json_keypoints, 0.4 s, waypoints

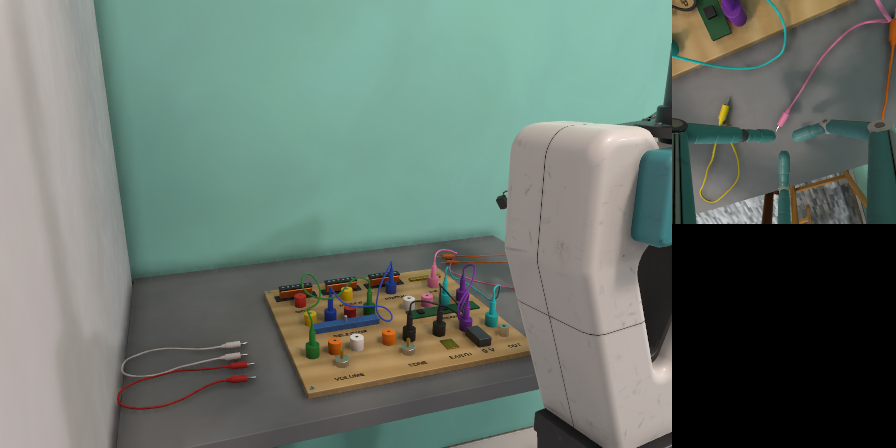R 524 -425 37, -1 0 -100, 53 -85 -1, 25, tips 0 -19 168, 16 9 167, -16 10 167. Base. Camera -262 416 516, 86 -40 -31, -43 -90 -1
{"arm": {"points": [525.2, -424.9, 156.7, 512.4, -405.7, 36.8, 536.0, -443.8, 36.6], "thumb": [0.0, -19.0, 167.7], "index": [16.3, 9.1, 167.2], "middle": [-16.1, 9.6, 167.4]}, "base": [0.0, 0.0, 0.000]}

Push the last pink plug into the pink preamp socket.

{"arm": {"points": [525.5, -423.5, 149.0, 512.8, -404.3, 29.1, 536.6, -442.6, 28.9], "thumb": [0.0, -18.9, 167.6], "index": [16.2, 8.9, 167.3], "middle": [-16.4, 9.5, 167.5]}, "base": [0.1, -0.2, 0.000]}
